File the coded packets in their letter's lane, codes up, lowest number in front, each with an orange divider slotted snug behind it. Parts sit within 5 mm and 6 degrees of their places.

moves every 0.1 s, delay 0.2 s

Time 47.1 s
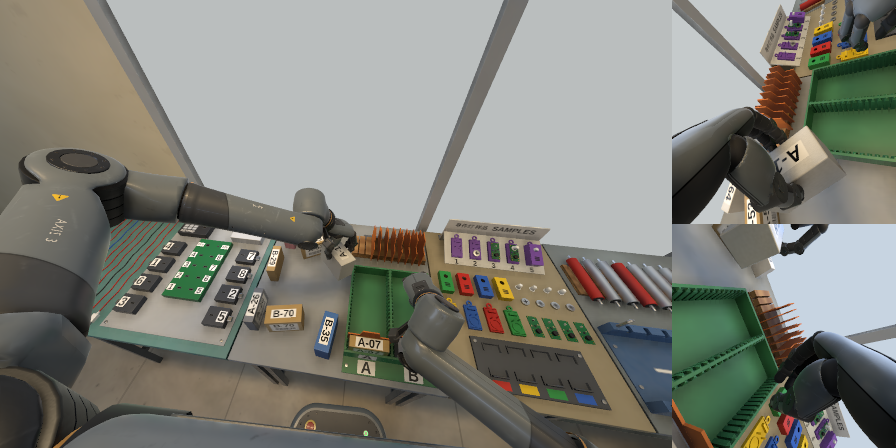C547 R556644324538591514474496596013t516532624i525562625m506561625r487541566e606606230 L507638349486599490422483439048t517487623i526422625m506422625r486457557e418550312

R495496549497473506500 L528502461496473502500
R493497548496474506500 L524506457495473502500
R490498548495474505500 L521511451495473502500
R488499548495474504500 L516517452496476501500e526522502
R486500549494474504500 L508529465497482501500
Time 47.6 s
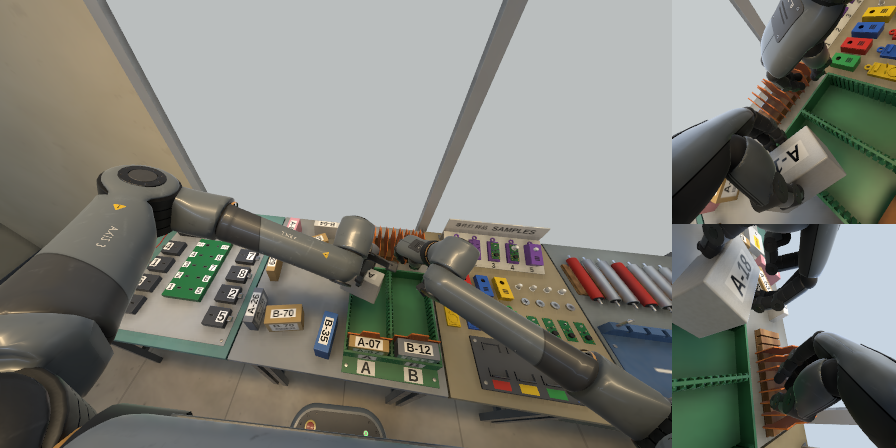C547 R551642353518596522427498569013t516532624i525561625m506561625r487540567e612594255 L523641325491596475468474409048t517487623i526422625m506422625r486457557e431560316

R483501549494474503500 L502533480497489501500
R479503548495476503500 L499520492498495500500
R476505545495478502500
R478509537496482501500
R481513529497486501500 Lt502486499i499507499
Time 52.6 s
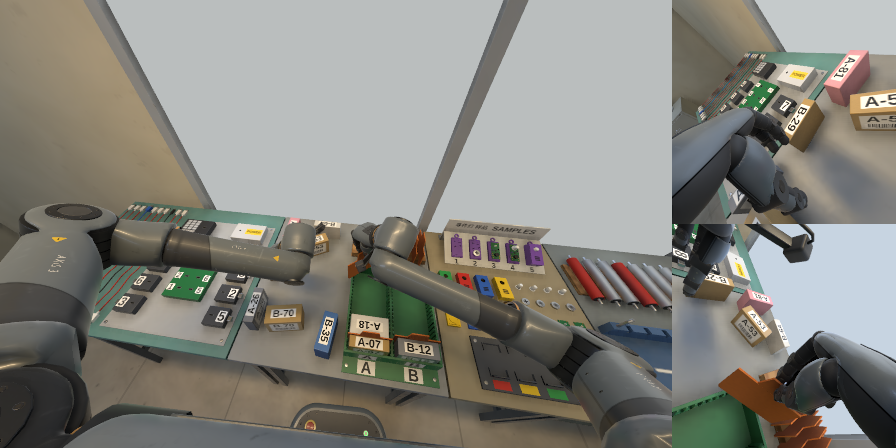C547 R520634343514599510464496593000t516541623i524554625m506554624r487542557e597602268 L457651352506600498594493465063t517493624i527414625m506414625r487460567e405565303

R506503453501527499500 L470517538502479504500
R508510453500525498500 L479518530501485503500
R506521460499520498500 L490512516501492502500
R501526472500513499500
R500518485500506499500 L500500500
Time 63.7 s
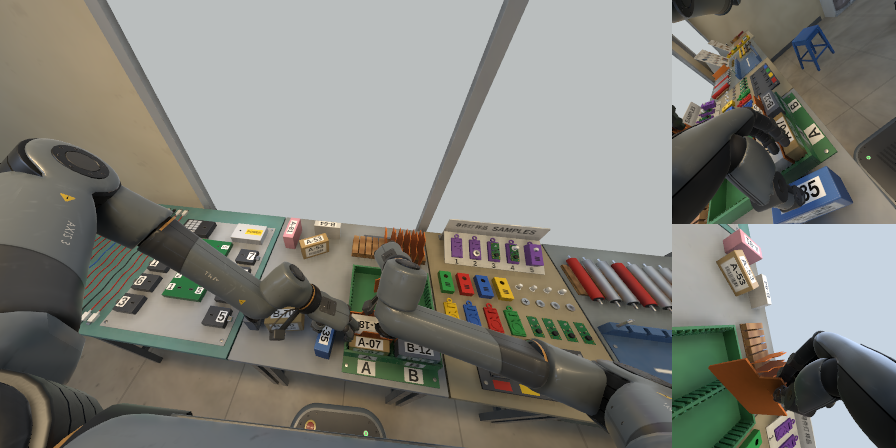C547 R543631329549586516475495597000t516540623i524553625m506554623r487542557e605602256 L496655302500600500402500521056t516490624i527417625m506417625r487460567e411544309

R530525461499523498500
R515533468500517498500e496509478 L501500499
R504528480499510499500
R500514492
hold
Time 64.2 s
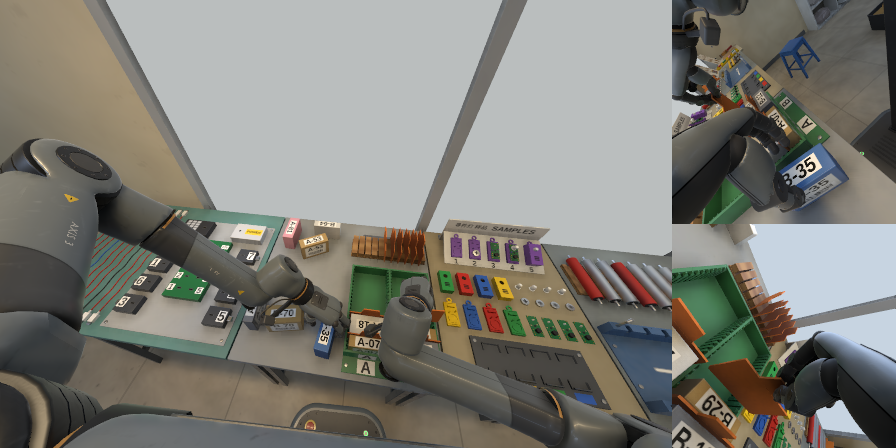C547 R554643311552585498512495599000t516540623i524553625m506554623r487542557e604607243 L493657304500600500404500526056t516490624i527417625m506417625r487460567e411544309

hold
hold
hold
R498501497 L501511504501500500500t500498500i500502500m500502500
R496503494501499501500 L501522509i500501500
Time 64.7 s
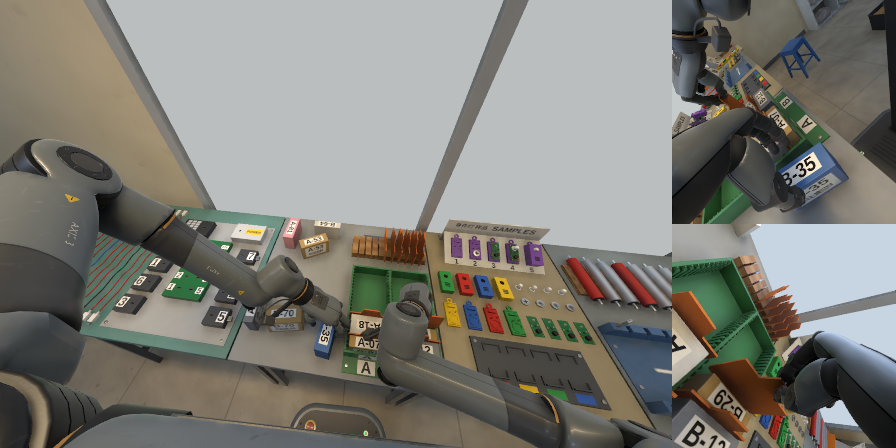C547 R554644310552585497512496599000t516540623i524553625m506554623r487542557e604607242 L493657304500600499404500526056t516490624i527417625m506417625r487460567e412544309

R496505496 L500524507t501493499i500503499m500504499r500500498
R498505499 L500519502t500501500i500500499m500501500r500501500
R500505499 L500511499t501496500i500503500m500503500r500500499
R501504499 L500503499501501500500t500501500i500500501m500499500r500500501
R502504499 Lm500499500
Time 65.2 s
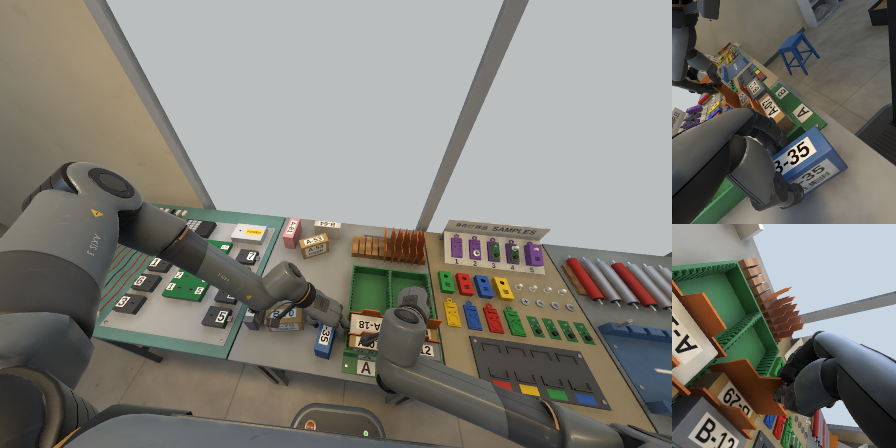C547 R553647308552586498511496599000t516540623i524553625m506554623r487542557e604607240 L494667306500600500404500526050t517486624i527420624m506421624r487460566e413553310

R503505499 Li500499500
R503506500t508534481i498479489r500501499
R501507500
hold
R499501500
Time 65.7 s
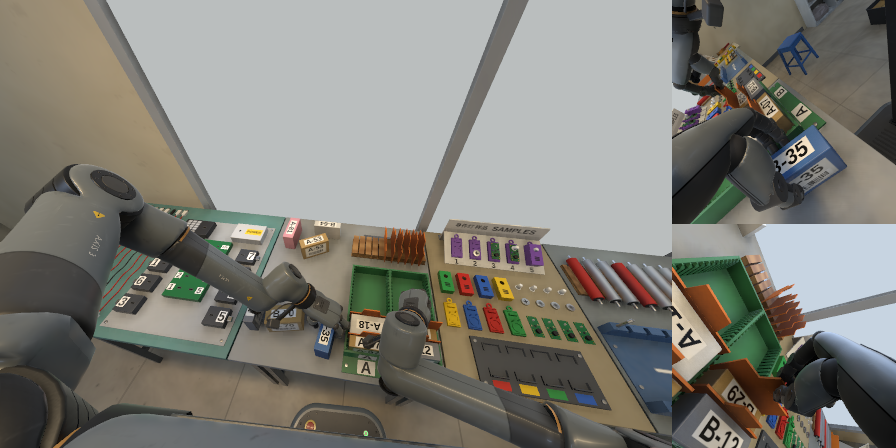C547 R554650308552586498512496599000t517540623i524553625m506554623r486543556e604607239 L494667306500600501404500527051t517487624i527419625m506419624r487460567e413553310

hold
R500500500
Lt500497500i500503500m500502500
R503503500500500503500 Lt500495500i500505500m500505500
R505507500500499505500 L500501500t500495500
R504510499500499505500 Lt500496500i500505500m500505500
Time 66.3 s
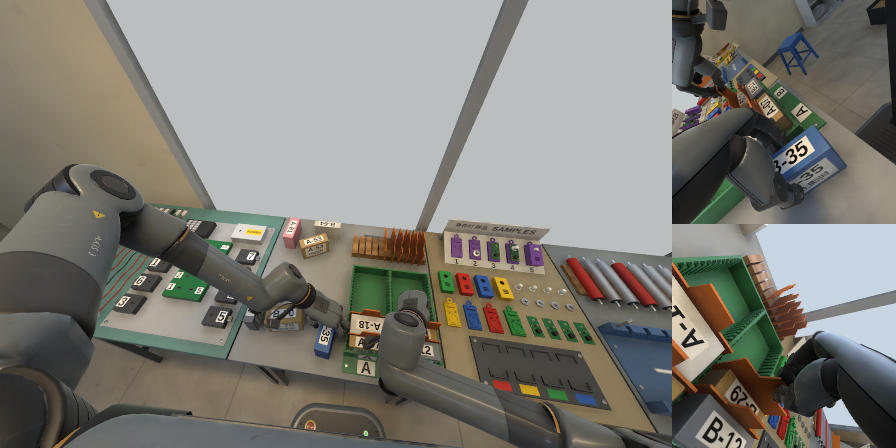C547 R555651308549587498511496599000t517540623i524553625m506554623r486543556e605607239 L494667306500600501404500527045t517484624i526422625m506422624r487460567e413553310

R502512499501500503500 L500502500t500496500i500505500m500505500
R501512500 Lt500496500i500505500
R500511500 Lt500499500i500501500m500499500
R499508500 L500501500t500495499i500502499m500501499r500500499
R500505500 Lt501489498i500504499m500504499r500500497
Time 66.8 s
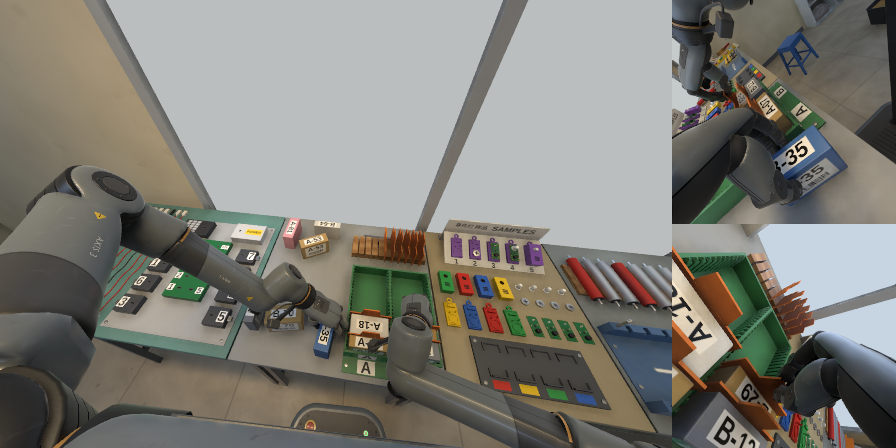C547 R555657308546589499511496599000t517540623i524553625m506554623r486543556e606606236 L494668307500600501404500527040t517482624i526426625m506425625r487460567e413554310

R500503500 L500501500t501487498i500506499m500506499
R500501500 Lr500500497
Lt501487498i499507499m500506499r500500497
Lr500500497
Rt505527487i499484492m500489494 Lr500500497
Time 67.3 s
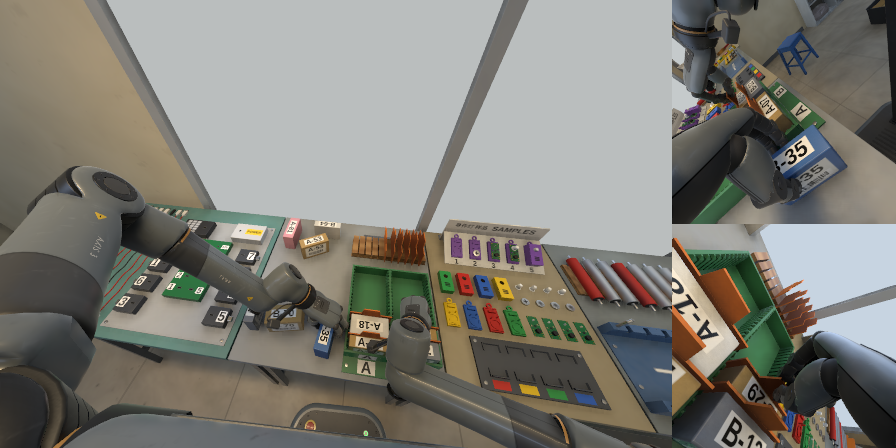C547 R555658308546589499511496599000t517540623i524553625m506554623r486543556e606606236 L494668307500600501404500527037t517480623i526427624m506427624r487460562e413554310

Rt502509497i500494498m500496498
R500502500t500499500i500501500m500501500 Lr500499497
Rt500499500i500501500m500501500
R500503500t500499500i500502500m500502500
R501503500t500498500i500502500m500502500e502498502 Lr500499498
R501499501t501495500i501507500m500506500r500499502 L500497500
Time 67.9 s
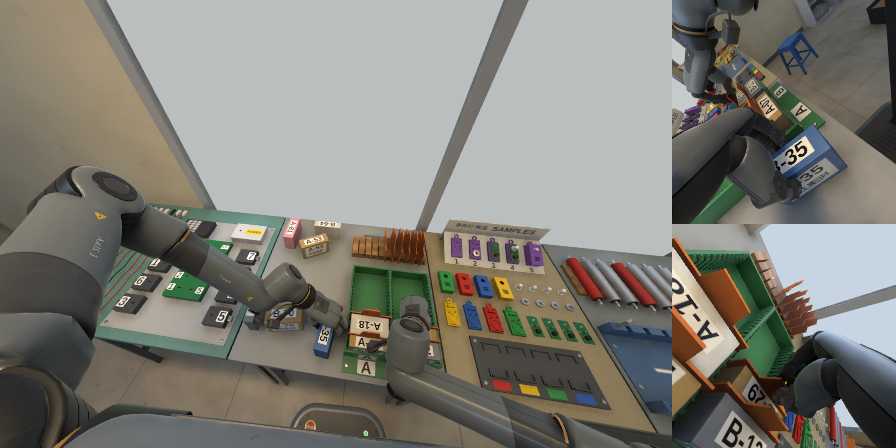C547 R555658308546589499511496599001t516538623i524555625m506555624r486543556e606606236 L494668307500600501404500527037t517480623i526427624m506427624r487459558e413554310

R504481506500497501500t501494500r500499505 L500479500
R509464513499494501500t500496500i500504500r500499505 L502458502500498500500
R519465527499487501500t500498500m500501501r500499505 L507445506500490501500
R527474541499479501500r500499505e532458509 L514444512500481503500
R527481548499475501500r500499505e530454511 L523452518500476505500
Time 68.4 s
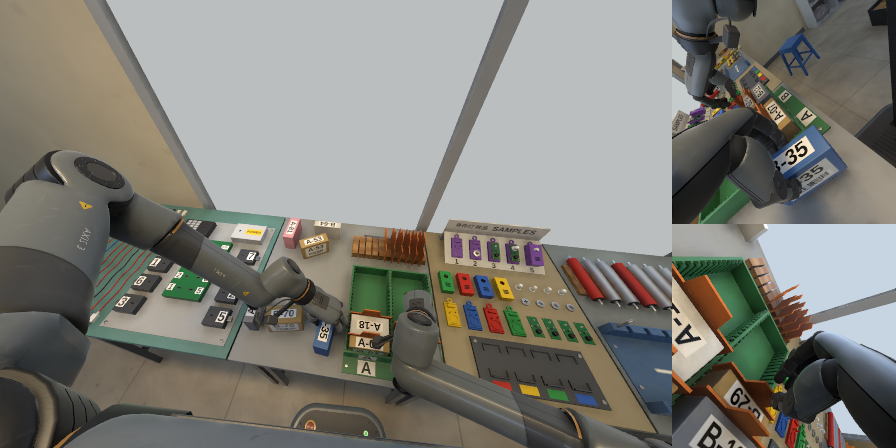C547 R560648315545589503500497600012t517532623i525562625m506561624r487542561e612599238 L495653308500600501402499521037t517480624i526427625m506427624r487458557e412540309

R522486549499474502500r500499504e522458511 L531463523500474505500
R515489549499474502500e515465514 L535474524499473505500
R509490548499474502500 L536480522499473505500
R504492547499473502500 L538485520499474505500e546482507
R500494547499473502500 L539489517499474504500e550485505
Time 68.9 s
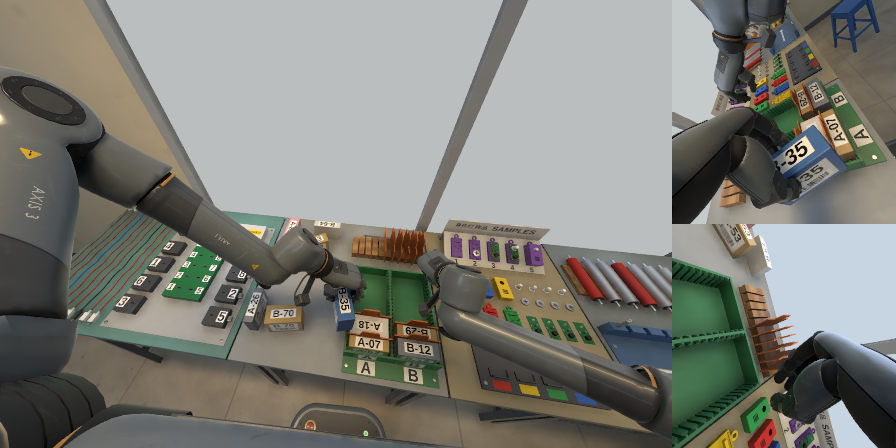C547 R568641339539590520458498591012t517532623i525561625m506561625r487540567e623579246 L508635318491600498403491477037t517480624i526427625m506427624r487458557e426523310

R495496547499473502500 L541493515498473504500
R489497546499473502500 L542496513497473504500
R483500545499474502500 L542499509497474503500
R479503544499475501500 L542502506498475503500
R473507543499475500500 L542507502497474503500e550511494
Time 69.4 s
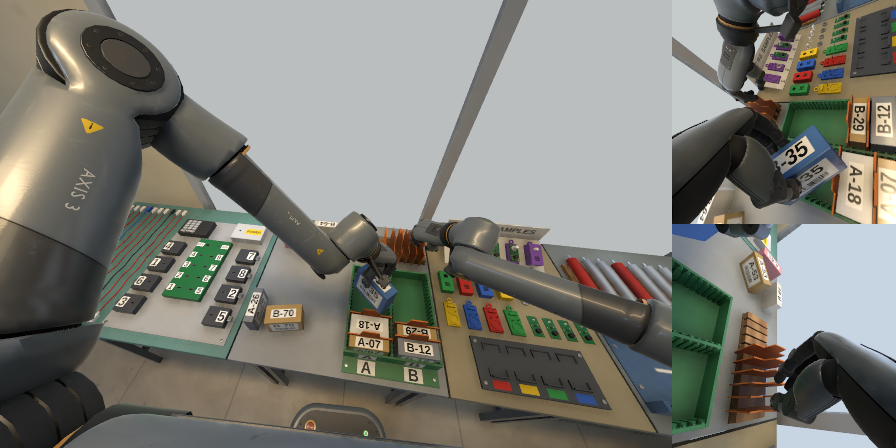C547 R564638364523592533419499559012t517532623i525561625m506561625r487540567e619569266 L530631326486598487428481434037t517480624i526427625m506427624r487458557e455517311

R468512541498475500500 L543512498496474502500
R469520532498478500500 L542522493496474502500e539538499
R474526520499482501500 L538532489496474502500e535547498
R486520509500490500500 L523539487497479501500
L509541487498486500500
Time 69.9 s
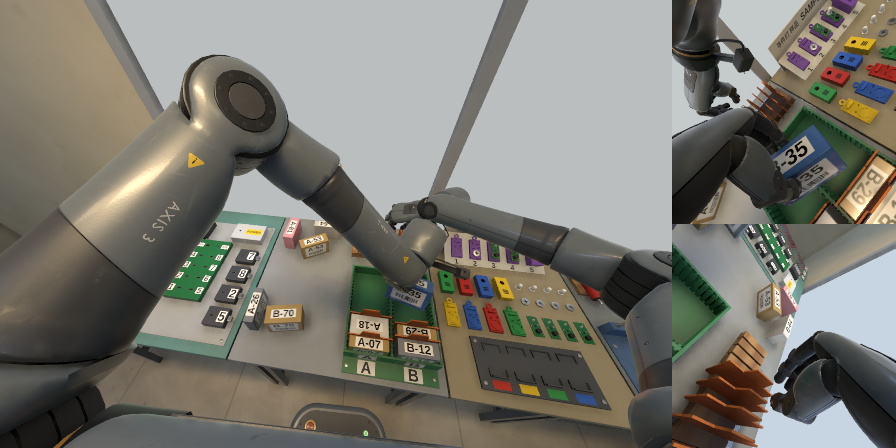C547 R549646385507593537402499519012t517532623i525561625m506561625r487540567e600572289 L553639324490596474469472409037t517480624i526427625m506427624r487458557e479533309

L501526492
R500499498500500500500 L499509497
R499500499 L499500501501500500500
L499500501
hold
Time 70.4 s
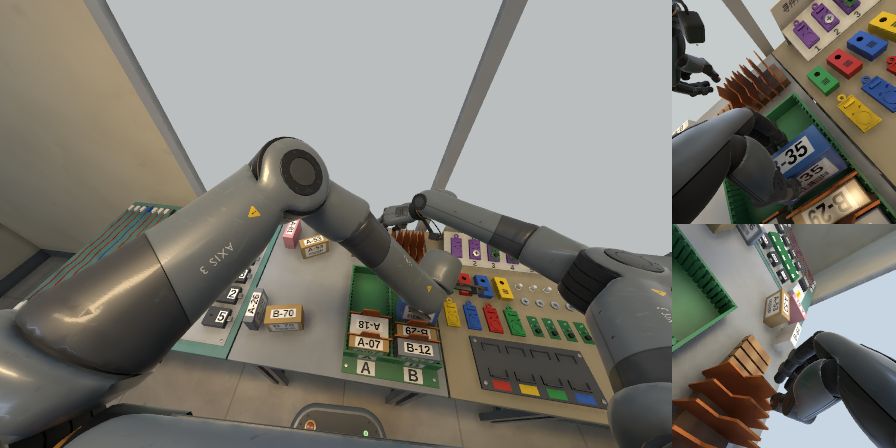C547 R547649387504592538401499514012t517532623i525561625m506561625r487540567e598574290 L557653321494595470485470406037t517480624i526427625m506427624r487458557e484543308

hold
hold
R494501500 L498507497500500499500
R488504501501499500500 L497517496
R491510502e495503502 L498522496e496524503
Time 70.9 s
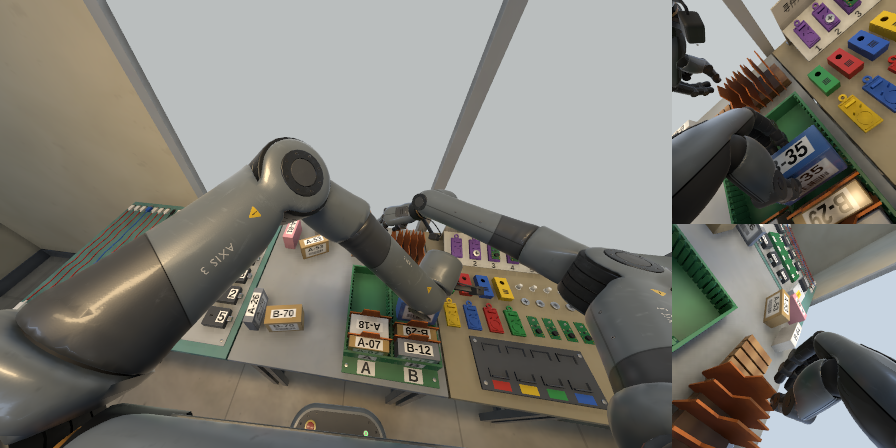C547 R547650387504592538401499514012t517532623i525561625m506561625r487540567e598574290 L557653320494595471485470406037t517480624i526427625m506427624r487458557e484543308

R498515501e493507503 L499522498e493530503
R504516500e495509499 L499521499e493529502
R507514498e497508498 L499519499e494526500
R505508498e499505498 L500512498e496516500
L500503499
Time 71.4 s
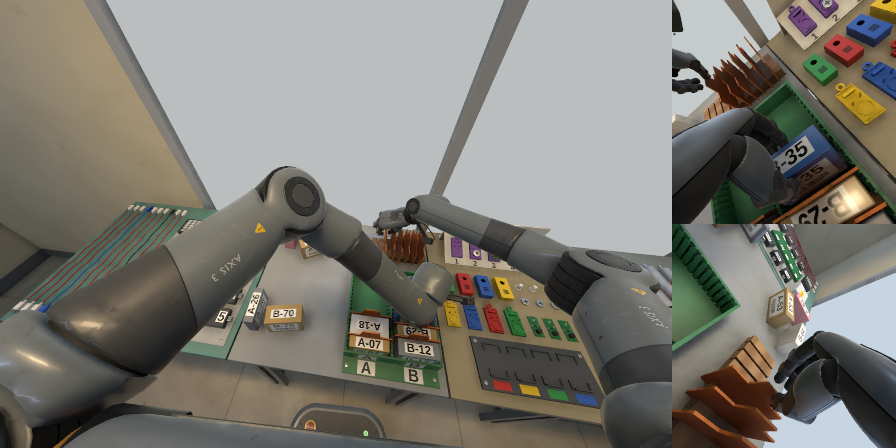C547 R545657387504592539401499513012t517532623i525561625m506561625r487540567e595577291 L556666319495595470485470406037t517480624i526427625m506427624r487458557e481557309

hold
hold
R501500500t500502501i500496500m500497500 L500501500t502490499i500505500m500505499r500499500e497504501
R502500500t500504501i499494500m500495500 L500502500t501497500i500502500m500502500e495507501
R502501500t500504500m500495500 Lt500501500i500499500m500499500r500501500e495509501
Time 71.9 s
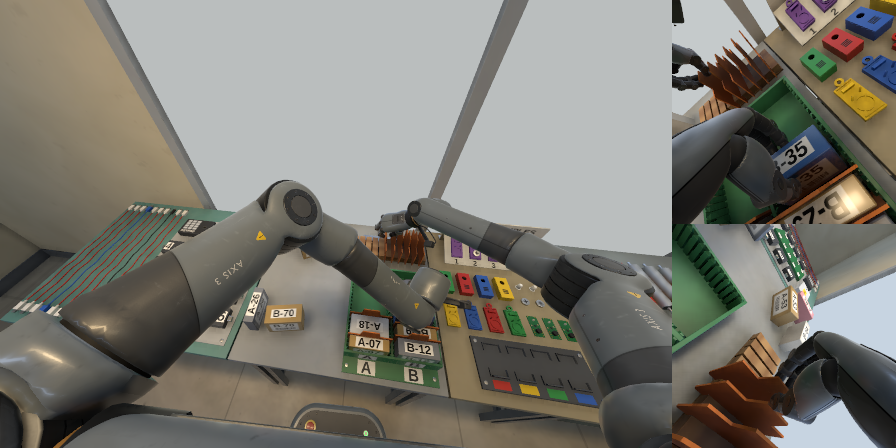C547 R546657387504592539401499513012t517532623i525561625m506561625r487540567e595578291 L557666319495595471485470406037t517480624i526427625m506427624r487458556e480559309

R502501500t500506500i499493500m500494500 L499503500i500498500m500498500r500501500
R502501499t500506500m500494500 L500502500t500501500i500497500m500497500
R502501500t500505500 L500496501t500501500i500497500m500497500
R501500500t501508497i500495498m500497498 L501482502t500505500i501494500m500494500r500500502
R500497500t503522490i499488494m500491494r500500497 L499468505500499500500i500496500r500501505
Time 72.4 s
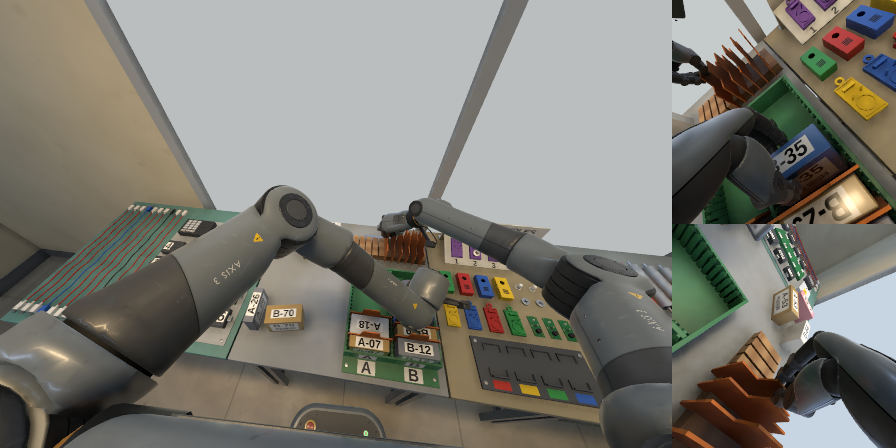C547 R547658387504592539401499513000t517537625i524554626m506553626r487540567e595578290 L556666319495595470485470406042t517483624i526424625m506424625r487458557e479561309

R499480500t505535481i499482491m500485490 L486463508501495501500i500497500r500500506
R498460498500501500500t506536480i498480490m500484490r500500497 L470464507502491502500t500501500m500499500r500501506
R495449489500505499500t506536480i498479490m500483490r500500497 L455475505503487504500r500501505e470471512
R491447479500509499500t506535481r500500497 L444486502503483505500r500501504
R491455472500515500500r500500497e529479477 L442494501503480506500
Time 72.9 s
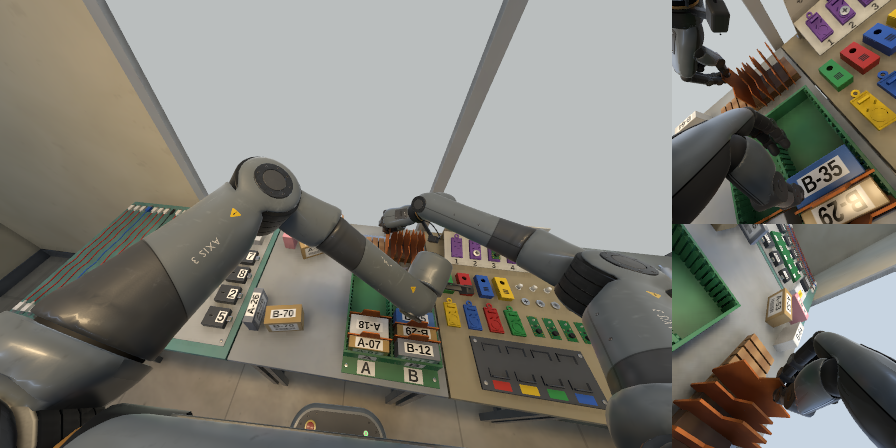C547 R547646385505592539401499514000t517540623i524553625m506553624r487540564e602570288 L548650322496596472495472404051t517487624i527420625m506419625r487459563e468548314

R492464469500520501500r500500497e525501471 L444497501503480506500e475487504
R495471467501524501500e521511470 L444500501502479507500e477489503
R499474466501526501500r500501497e517510472 L442501501502476508500e476492502
R503480465501526501500 L440501501501475509500e477494501
R506485464501527500500 L440502501500475509500
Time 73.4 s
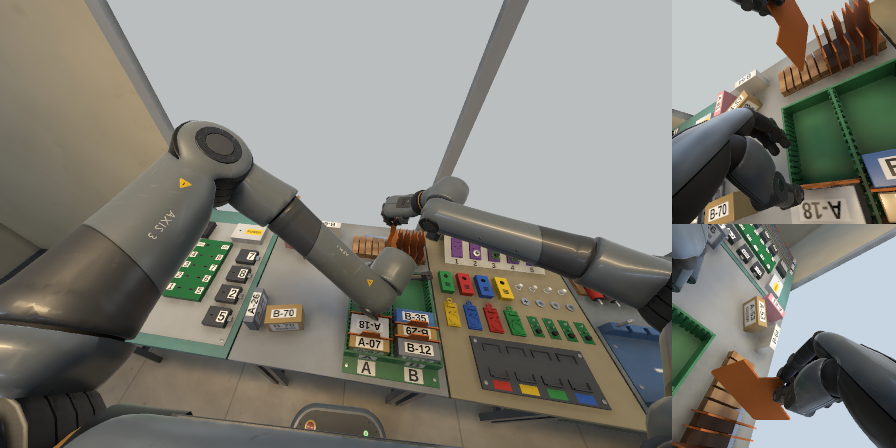C547 R544625369518592535412499547000t517540623i524553625m506553624r487540559e615567274 L517647323496597477533479408051t517487624i527420625m506419625r487460566e453541318

R509491464501527500500r500501499 L441503501500475509500
R511496465501527500500 L442504501499475509500
R513503465500527499500 L441505502498474509500e474498498
R514509466500527499500 L440506502497475509500e475498497
R514516466500527499500 L439507502497476509500e472500495
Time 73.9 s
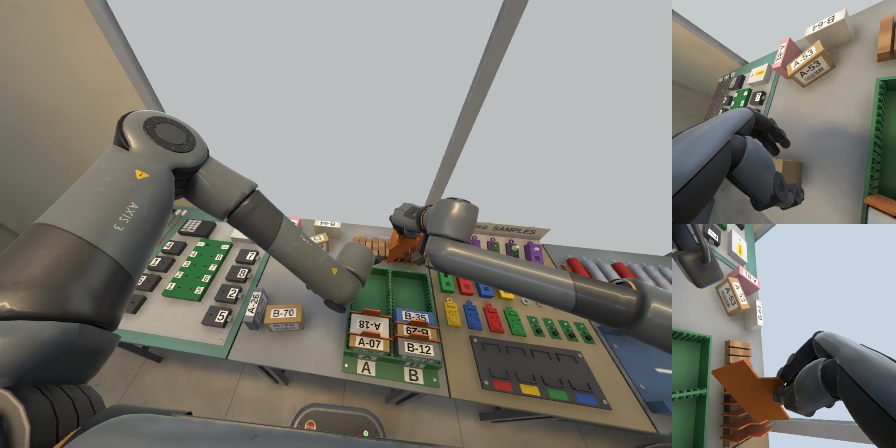C547 R549618349532591525445497583000t517540623i524553625m506553624r487542557e620571263 L485648324493596474574488434051t517487624i527420625m506419625r487460566e438539317

R512523467500526499500 L439508501496477508500e469502493
R510531468500526499500 L439509502496478506500e470503492
R507538469500526499500 L440510502496480506500
R503542471500523498500 L447515501497484505500
R499540476500516498500 L458519501497487503500
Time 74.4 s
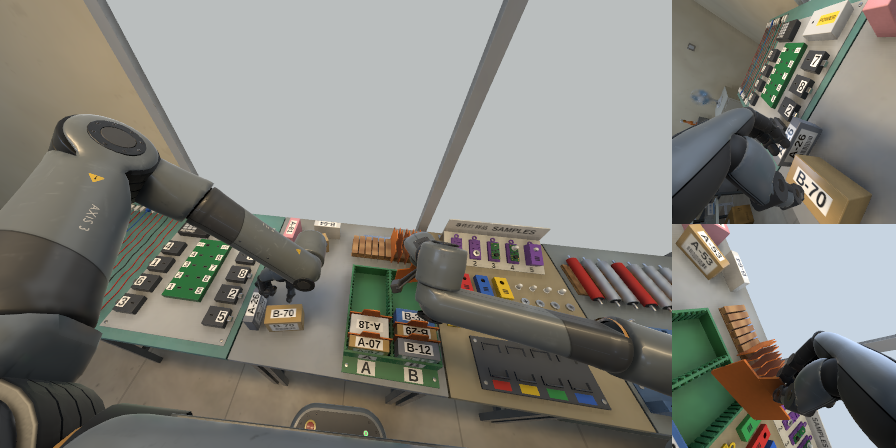C547 R555630331540591508491496600000t517540623i524553625m506553624r487542557e617584258 L452653325494593465596496474051t517487624i527420625m506419625r487460566e421540313

R498528484499509499500 L475514501498492502500
R499513493 L490506500
hold
R501500500500500500500
hold
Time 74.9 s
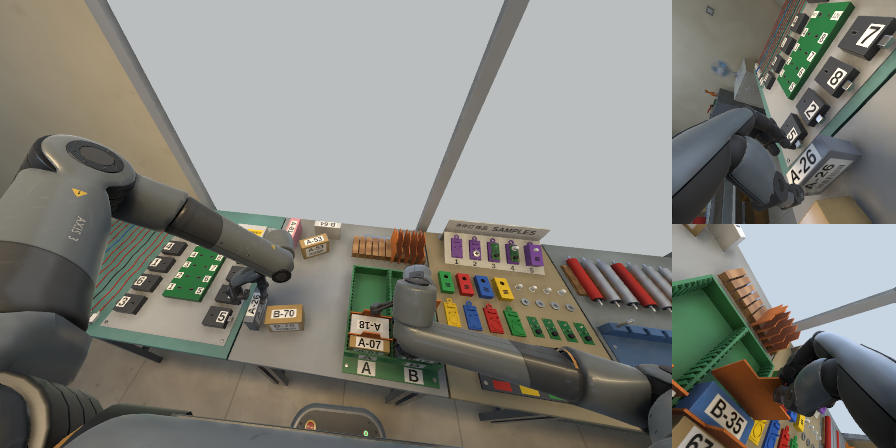C547 R555644322542591498512496599000t517540623i524553625m506553624r487542557e612593256 L437659325496592460599500490051t517487624i527420625m506419625r487460566e416544311

Lt500499500i500501500m500501500
R498502497500497500500 Lt500495500i500505500m500505500
R497505494501494499500 L500501500
R498506494501495499500 L501508501t500495500i500504500m500505500
R499506497e502498500 L502518503m500501500
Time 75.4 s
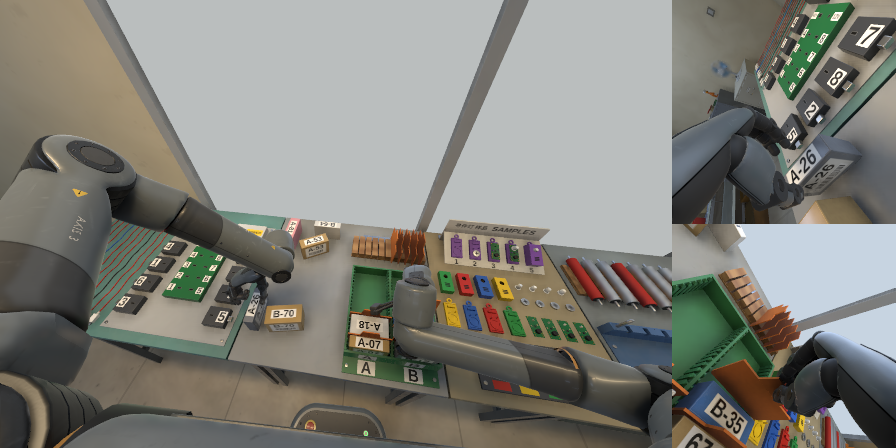C547 R555644321542591500509496599000t517540623i524553625m506553624r487542557e613592255 L437659325496592460599500490046t517485624i526422625m506422625r487460566e416544311

R500506499 L502521504t500500499
R500505501 L500520502t500499500m500501500
R501504500 L500513500m500501500
R503504499 L500505500
R503505499
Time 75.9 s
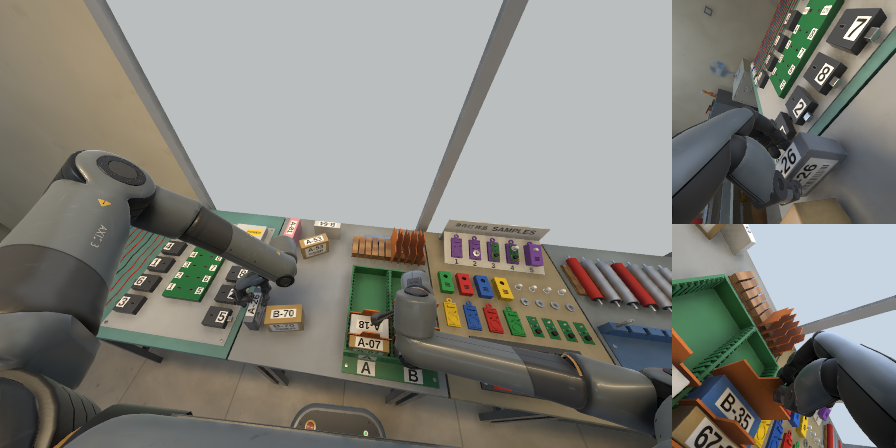C547 R555647320543590502506495600000t517540623i524553625m506553624r487542557e613592254 L437668326496592460599500490040t517482623i526425625m506425625r487460566e419551312

R501507499
R499506500
hold
hold
hold
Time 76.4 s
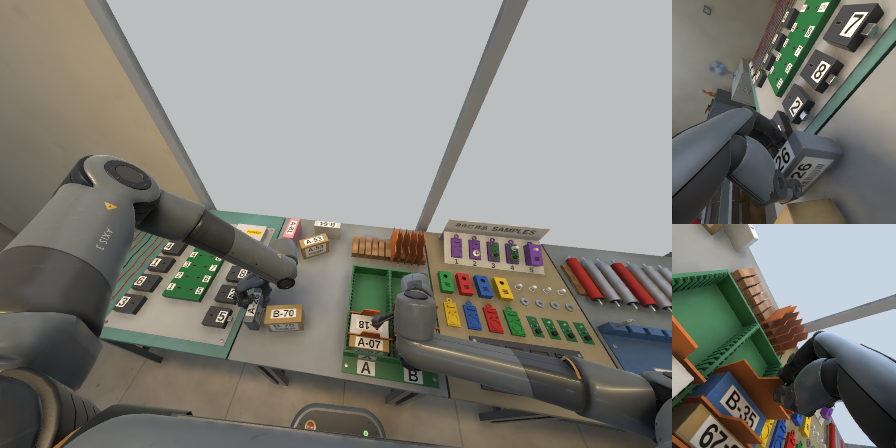C547 R555650320543590502506495600000t517540623i524553625m506553624r487542557e613593254 L437669326496592460599500490039t517481624i526425625m506425624r487460566e419552313

R503502499501500503500 L500500499t500499500i500502500m500501500
R505506498502500506500 L500501499t500495500i499505500m500505500
R505510498501500505500
R503512499500500503500 L500501500t500495500i499505500m500505500
R501512500 Lt500495500i499506500m500505500
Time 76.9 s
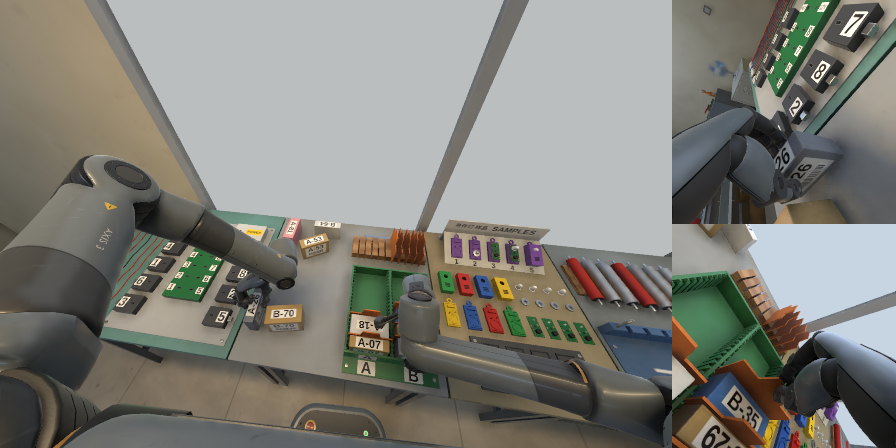C547 R556653320537593503506494600000t517540623i524553625m506553624r487542557e615591251 L437669326496592460599500490032t517478624i526429625m506429625r487460566e419552313

R500511500 L500502500t500495500m500505500
R499508500 Lt500498500i500501500m500501500
R500505500 Lt501493498i500503499m500502499r500500499
R500503500i498478489m500484491r500501499 Lt501488497i500505498m500504498r500500497
Lt502487496i500507498m500506497
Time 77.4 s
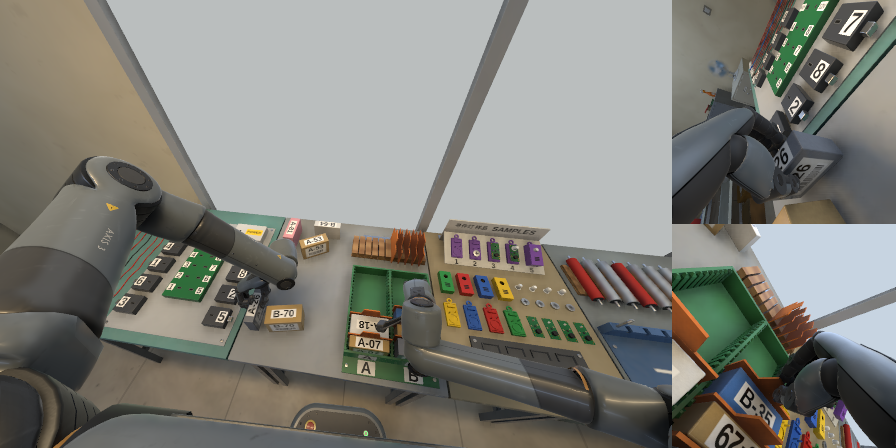C547 R557658320536593503507494600000t517540623i524553625m506553624r487542557e615593250 L437669326496592460599500490027t516475624i525432625m506432625r487460566e420552313

Lt501487497i499508498m500507498r500500497
Lr500500497
hold
Lr500500497
Rt503519492i499488495m500492495
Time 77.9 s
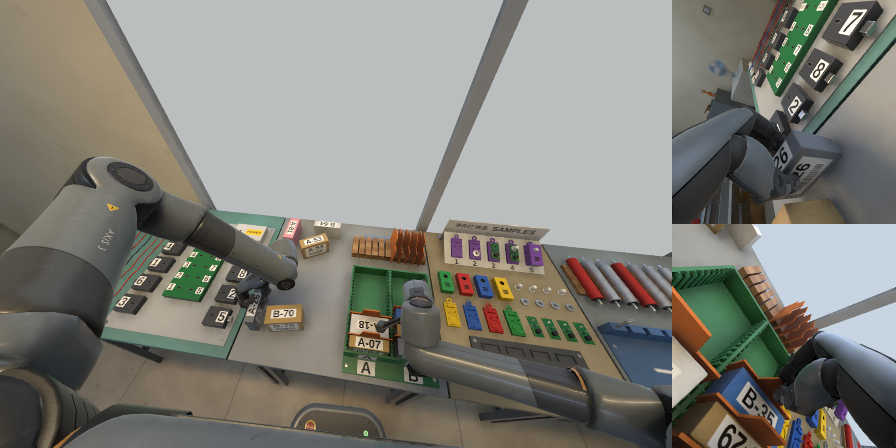C547 R556658320536593503507494600000t516540623i524553625m506553624r486543556e614593250 L437670326496592460599500490025t516474623i525433624m506433624r487460561e420552313

R500501500t499500500i500499500m500499500 Lt502486497r500500497
Rt500499500i500501500m500501500
R500502500t500499500i500502500m500502500
R501503500t500499500i500502500m500502500 L500488501r500499499e499488500
Rt500498500i500503500m500503500 L500467501e493474497
R502491502500498500500t501494500i501509500m500507500r500498504 L507452502500504499500e490464494
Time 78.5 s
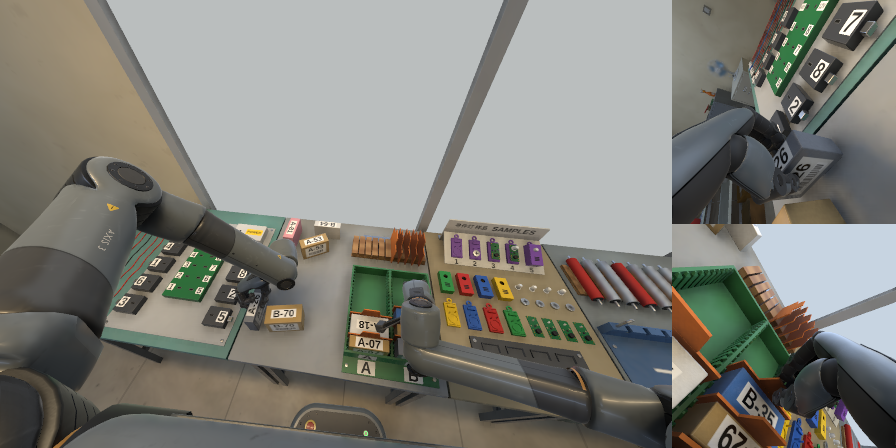C547 R557659320536593503507494600001t516537624i524555625m506555624r486543556e614593250 L437669326496592460599500490025t517474624i525433625m506433624r487460558e420550313

R503471506500496500500i501506499m500506500r500497506e511483504 L518445505499512498500r500499499e495462494
R508462517500490501500t501497500m500504500r500498507e516469505 L532450510499519497500e506468498
R514468531499482502500t500499500r500499506 L546462514498523496500e517478503
R516477539499477502500r500500505 L555474514498525496500e525488507
R514483541499476502500i500499500 L557483513497526496500e531494509
